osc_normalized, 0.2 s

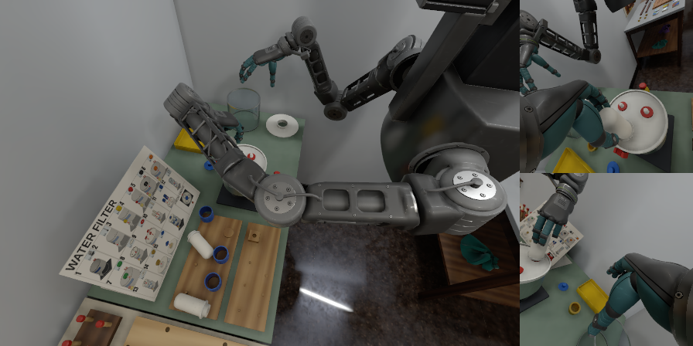R 509 -244 1114, 24 9 -97, 91 33 25, 96, tips 15 -12 123, 21 106 124, 4 106 125, -13 107 122. L 556 18 1051, 0 1 -100, 71 71 0, 52, tips 15 -13 124, 24 -80 125, 6 -81 125, -10 -40 65. Base. Camera 374 519 1638, 8 -56 -82, -98 -19 3

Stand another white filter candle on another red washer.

[0.000, 0.000, 0.000, 0.000, 0.000, 0.000, -1.00, 0.000, 0.000, 0.000, 0.000, 0.000, 0.000, 0.000, 0.000, 0.000, 0.000, 0.000, 0.000, -0.001, 0.000, 0.155, 0.000, 0.000, 0.013, -0.17, 0.001, 0.020, 0.000, 0.000, -0.025, 0.000, 0.000, -0.018, 0.000, 0.000, 0.000, 0.000, 0.000, 0.000, 0.000]
